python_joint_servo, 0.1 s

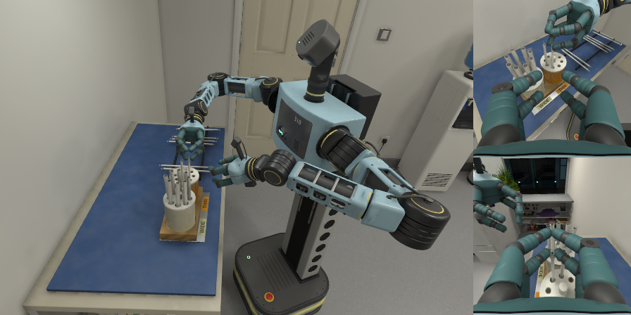R joints 71 61 -75 122 112 -16 60, 482 -14 260, 37 91 -18, 93 -38 0, 0, tips 18 -7 131, 19 7 130, -19 10 131, -19 -10 132. L joints 128 80 -119 135 -65 35 -107, 423 106 263, 38 -76 -53, -89 -45 0, 27, tips 19 21 131, 19 -22 131, -19 -22 131, -19 22 131. Torso joints 682. Base. Camera 668 727 795, -35 -73 -58, -92 39 7
right.servo_j([1.238, 1.067, -1.306, 2.137, 1.947, -0.276, 1.039])
right.gripper.move(0.000)
right.move_thumb(0.018, -0.007, 0.131)
right.move_index(0.019, 0.007, 0.130)
right.move_middle(-0.019, 0.010, 0.131)
right.move_ring(-0.019, -0.010, 0.132)
left.servo_j([2.242, 1.401, -2.075, 2.364, -1.140, 0.609, -1.860])
left.gripper.move(0.027)
left.move_thumb(0.019, 0.021, 0.131)
left.move_index(0.019, -0.022, 0.131)
left.move_middle(-0.019, -0.022, 0.131)
left.move_ring(-0.019, 0.022, 0.131)
torso.move(0.682)
base.move(0.000, 0.000, 0.000)

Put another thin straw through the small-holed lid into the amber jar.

right.gripper.move(0.007)
right.move_thumb(0.019, -0.012, 0.131)
right.move_index(0.019, 0.013, 0.131)
right.move_middle(-0.019, 0.012, 0.131)
right.move_ring(-0.019, -0.013, 0.131)
left.move_index(0.019, -0.023, 0.131)
